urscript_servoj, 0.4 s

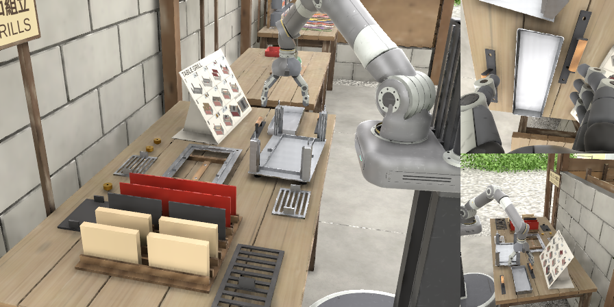R joints 50 49 -20 75 -3 71 -90, 376 -583 122, -1 1 -100, 100 -1 -1, 140, tips 0 -83 176, 30 80 178, 0 80 178, -30 80 178. Torso joints 751. Base. Camera 367 1271 724, 11 -90 -41, -99 -12 1
servoj([0.8666, 0.8468, -0.3425, 1.3037, -0.0486, 1.2349, -1.5776])
rq_move(21)
set_thumb([0.000, -0.083, 0.176])
set_index([0.030, 0.080, 0.178])
set_middle([0.000, 0.080, 0.178])
set_ring([-0.030, 0.080, 0.178])
set_torso([0.751])
set_base([0.000, 0.000, 0.0000])

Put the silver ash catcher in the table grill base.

servoj([0.9668, 1.0422, -0.3437, 1.0234, -0.0388, 1.3256, -1.5504])
rq_move(20)
set_base([0.000, 0.000, 0.0004])
